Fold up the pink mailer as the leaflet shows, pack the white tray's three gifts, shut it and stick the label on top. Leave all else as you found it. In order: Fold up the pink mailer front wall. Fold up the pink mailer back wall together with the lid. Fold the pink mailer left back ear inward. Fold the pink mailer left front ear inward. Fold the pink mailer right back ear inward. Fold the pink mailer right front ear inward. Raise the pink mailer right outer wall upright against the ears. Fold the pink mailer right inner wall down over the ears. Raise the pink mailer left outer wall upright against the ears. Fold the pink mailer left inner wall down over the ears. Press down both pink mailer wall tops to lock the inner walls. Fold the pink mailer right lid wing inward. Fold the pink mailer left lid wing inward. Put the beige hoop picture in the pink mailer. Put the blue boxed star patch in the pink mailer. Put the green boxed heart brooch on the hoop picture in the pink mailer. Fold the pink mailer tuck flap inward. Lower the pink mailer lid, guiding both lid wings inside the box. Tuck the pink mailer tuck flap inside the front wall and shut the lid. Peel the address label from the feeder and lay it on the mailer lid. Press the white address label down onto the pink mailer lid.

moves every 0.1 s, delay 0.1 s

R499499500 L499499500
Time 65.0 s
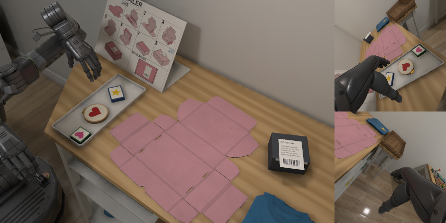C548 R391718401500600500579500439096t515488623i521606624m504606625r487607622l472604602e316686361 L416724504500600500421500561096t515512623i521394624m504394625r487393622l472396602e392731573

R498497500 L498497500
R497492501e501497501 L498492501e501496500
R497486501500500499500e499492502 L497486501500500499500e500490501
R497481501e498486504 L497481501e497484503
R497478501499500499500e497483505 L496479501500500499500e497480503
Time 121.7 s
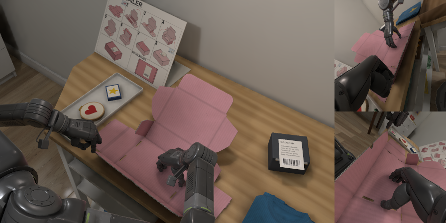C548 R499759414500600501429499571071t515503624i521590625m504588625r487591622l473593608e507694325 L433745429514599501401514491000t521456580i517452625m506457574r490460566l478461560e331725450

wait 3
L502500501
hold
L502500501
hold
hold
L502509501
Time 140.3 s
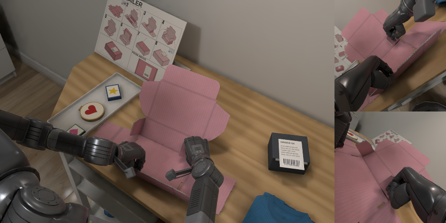C548 R513754433493591542486458590000t521544581i518544623m507543575r490540566l478539560e504701321 L470749412500600500433500426000t515459623i516446625m504448625r488452621l472450609e388727433

R503494504i500501500 Li503520490
R506480499i500500501 Lt498471485i500519491r501504498
R513467500500501500500
R516463501498501501500i500499500
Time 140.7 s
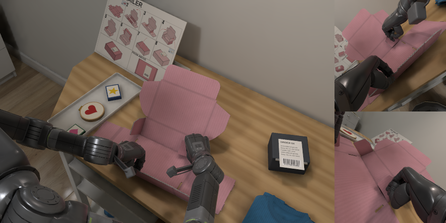C548 R516749435493591542486458590000t521544581i518543623m507543575r490540566l478539560e505699321 L470749413500600500433500426000t515460623i520446625m505449625r487453620l472450609e388727433

R512467490496500501500
R503478474494500500500i500501500
R494489461493500499500i500502501e504476466
R489492457494500499500i499504502e501476462 Lm500506497r501505498
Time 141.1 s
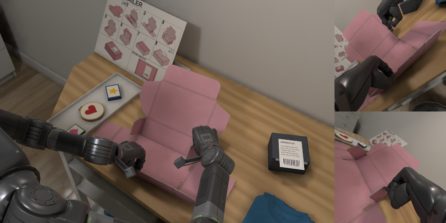C548 R519740428493593536487463592000t521544581i518543623m507543575r490540566l478539560e508689314 L470749413500600500433500426000t516460623i520446625m505449625r488453620l472450609e388727433

R486495455493500499500i499504502e498477462
R486496456493500499500e495479464
R487496456493499499500e493478464
R487497456493499499500
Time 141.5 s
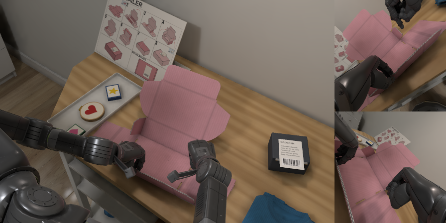C548 R514738407496596527486473595000t521544581i517548625m507543575r490540566l478539560e507680299 L470749413500600500433500426000t515460623i520446625m504449625r487454620l472450609e388727433

R486497457493499499500
R486497457493500499500 Lt497471485i500518491m500505497r502505497
R486500458493500499500
R486504460494500499500 Lt496471485r502506496
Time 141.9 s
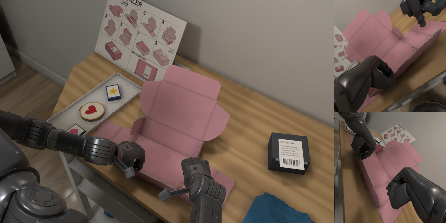C548 R509737389497598518486482597000t521544581i517548625m507543575r490540566l478539560e502671285 L469749413500600500433500426000t515460623i520446625m504449625r488453620l472450609e388727434

R488510470496499499500
R491513483
R495510494 Lt496472485m501505498r500505497
hold
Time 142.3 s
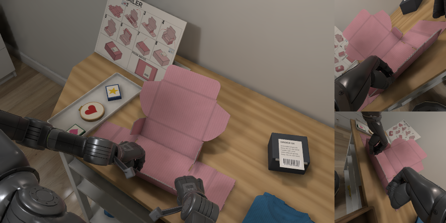C548 R506742380498599514485486598000t521544581i517548625m507543575r490540566l478539560e499667280 L469749413500600500433500426000t515460623i520446625m504449624r489453620l472450609e388727434

hold
Li500518492r501506497
R499499501
R503500506499497500500
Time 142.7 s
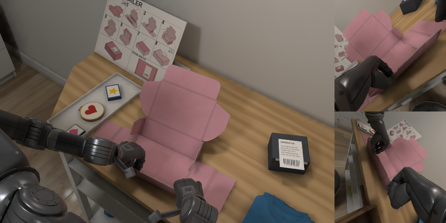C548 R506742380498599514485486598000t521544581i517548625m507543575r490540566l478539560e499668280 L469749412501600500433500426000t515460623i518446625m504448625r487453620l472450609e388727433

R510501514499491500500 Lt496472486i501519491r502508496
R512506517500490500500
R507514511
R502522504500498500500 Lt495471485i497515493m500504498r502504497
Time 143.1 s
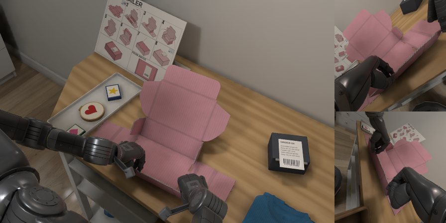C548 R509745385497599514475486596000t521544581i517548625m507543575r490540566l478539560e502673286 L469749413500600500433500426000t516461624i523447625m504450624r487455619l472450609e388727434

R500524502
R503520505
R506513509 Li500517492r503508496
R510504514i500499500
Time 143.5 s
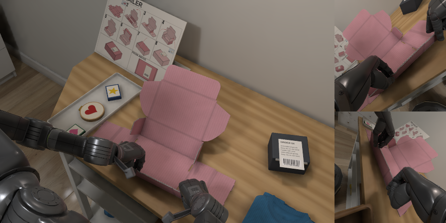C548 R511753387496599514474486596000t521544581i517547624m507543574r490540566l478539560e503678289 L470749412501600500433500426000t514460623i517446625m504449625r489454620l472450609e388727433

R511499518 Li501519491r502507496
R510496522500500500500i500501500e507506517 Lt497472486i503520491r500505496
R507495524502500500500
R502494524503500501500 Li500518492m501503499
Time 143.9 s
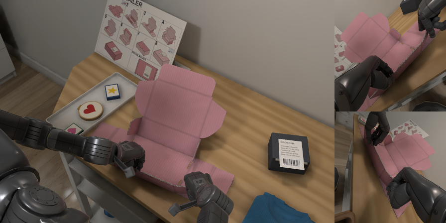C548 R515752394496599515474485595000t521544581i518545624m507543575r490540566l478539560e506681296 L469749413500600500433500426000t514460623i519446625m504449625r489454619l472450609e388727434

R497495524505500501500 Li500519491
R492495523505500501500 Lt497472486i502520490
R488496521505500501500
R484497519506500501500 Li499518491m500504498r500504497
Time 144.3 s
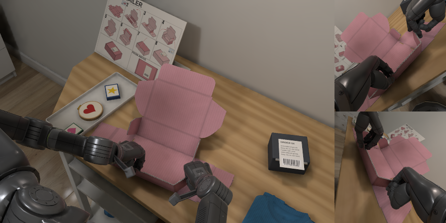C548 R512751403494598521474478594000t521544581i518545624m507543575r490540566l478539560e506684301 L469749413500600500433500426000t514460624i520446625m504448625r489455618l472450609e388727434

R481498516506501502500
R478499512506500502500i499504501 Li498517492
R477500508505500501500 Lt494470485i493511496m500501500r501501499
R476502504505500501500
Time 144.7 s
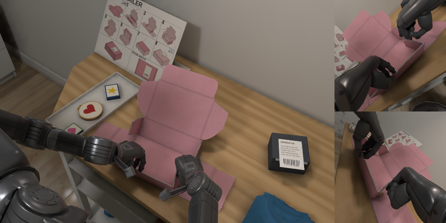C548 R504751409492595529475470592000t521544581i518545624m507543575r490540566l478539560e506687301 L469749413500600500433500425000t516461624i526446625m504450624r488456617l472450609e388727433

R475502500504500501500i499505502 Li494514494
R475503496503500501500 Lt496472486i497519491m500504498r500502499
R476503493i499505502e499494492
R478504491i500501500 Lt497472486i496517492
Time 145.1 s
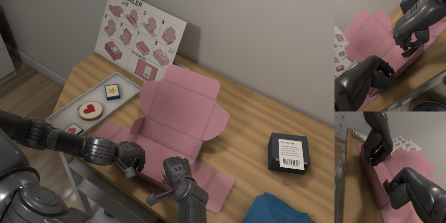C548 R494752407491594533475466591000t521544581i517549625m507543575r490540566l478539560e505687299 L469749413500600500433500426000t514461624i527448625m504449625r488453618l472450609e388727433

R485503491i500499500 Lt498469484i493510495r501504498
R492499493t500500499
R499493497i500498500 Lt501469485i496511495
R504485499i500499500 Lt503470485i498513494
